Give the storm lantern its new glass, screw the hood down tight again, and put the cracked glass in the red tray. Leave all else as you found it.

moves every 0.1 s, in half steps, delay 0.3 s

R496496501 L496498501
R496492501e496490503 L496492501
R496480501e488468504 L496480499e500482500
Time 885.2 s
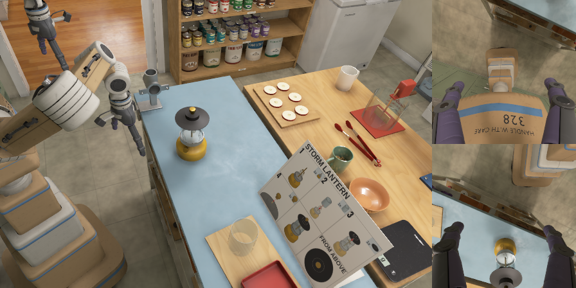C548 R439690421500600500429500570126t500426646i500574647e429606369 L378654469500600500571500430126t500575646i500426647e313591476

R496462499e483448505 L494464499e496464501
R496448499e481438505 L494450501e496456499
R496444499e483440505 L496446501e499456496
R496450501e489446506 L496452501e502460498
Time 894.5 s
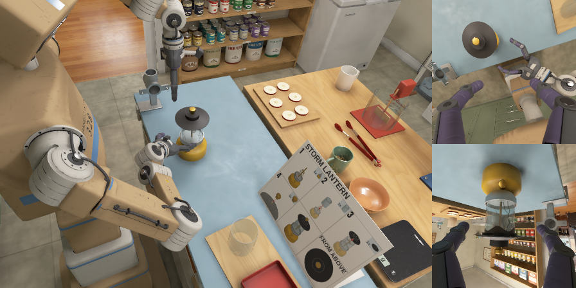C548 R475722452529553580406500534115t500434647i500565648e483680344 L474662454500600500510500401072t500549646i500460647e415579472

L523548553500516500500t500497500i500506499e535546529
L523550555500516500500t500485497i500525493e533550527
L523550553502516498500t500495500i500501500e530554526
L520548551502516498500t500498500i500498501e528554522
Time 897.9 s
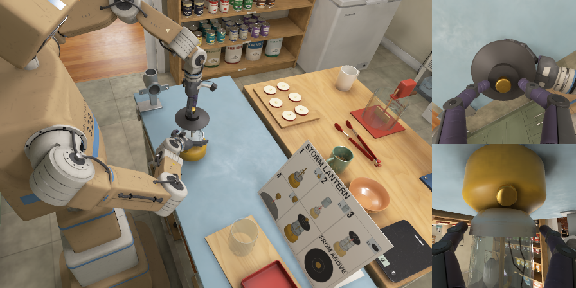C548 R487743477530553579407500536118t500432646i500567647e473685368 L487706478500600500481500402046t500531646i500469646e435613487

R500496498
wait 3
Rt500513500i500489500 Lt500489500i500512500
L498496498
Ri500489500 Lt500488500i500512500
Rt500505500i500496500 Lt500497499i500505498
Rt500493500i500500499 Lt500485494i500522491
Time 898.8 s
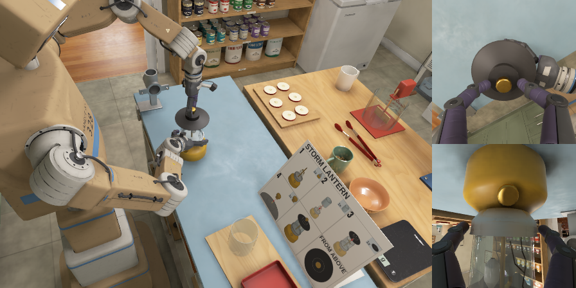C548 R487743477530553579407500536107t500438647i500562647e473684368 L487706478500600500481500402037t500527646i500473647e435613487

Rt500509502i500476500 Lt500473486i500539477
Rt500527500i500452493 L496496499t500465480i500548466
Rt500543496i500437483
Rt500539496i500442485 Lt500466480i500547467
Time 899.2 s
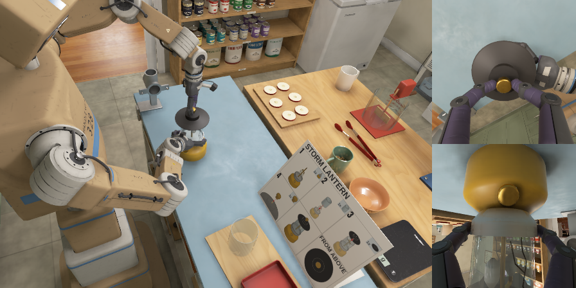C548 R487743477530553579407500536097t500443646i500557647e473684368 L488706478500600500481500402021t500519645i500481646e435613487

Rt500540494i500443484
R500498498t500536495i500447487
Rt500531497i500452490 L496496501500498500500
Rt500526498i500458493 L496496501500492500500
Rt500521500i500465496 L496496499500484500500
Rt500516500i500471498 L496496499500474500500
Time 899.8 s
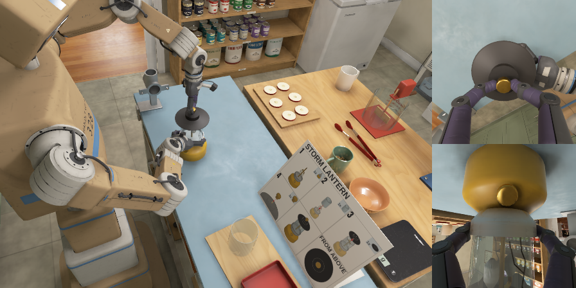C548 R487743477530553579407500536092t500445647i500553647e473685368 L488706478500600500481500402018t500517644i500483645e435613487

Rt500513501i500475499 L496496499500464500500
Rt500512500i500478499 L496496499500442500500
Rt500512501i500479499 L496496499500412500500
Rt500513501i500477499 L496496499500394500500
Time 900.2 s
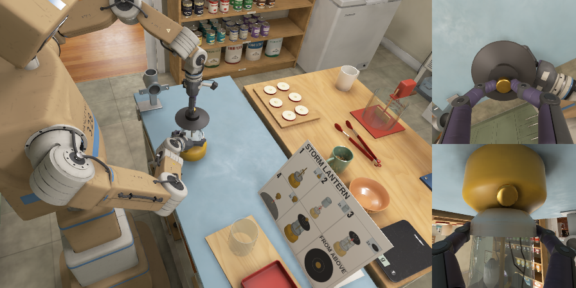C548 R487743477530553579407500536093t500444646i500553647e473685368 L488706478500600500492500400017t500517644i500483645e435614487

Rt500515501i500474499 L496496499500386500500
Rt500516500i500472498 L496496499500382500500
Rt500517500i500471498 L496496499500380500500e505516493
L496496499500380500500e503506493
